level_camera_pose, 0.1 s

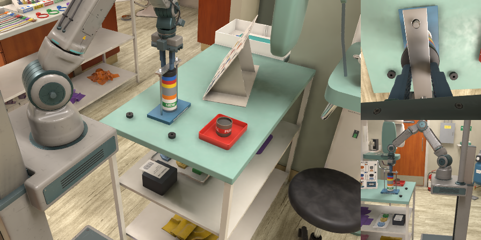R -46 604 1237, 1 100 0, 86 0 -52, 27. Base. Camera 820, 0 57 82, 100 0 0
R488651559501600500586500448027 B500500500

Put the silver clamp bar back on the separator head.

R488651559500600500586500449015
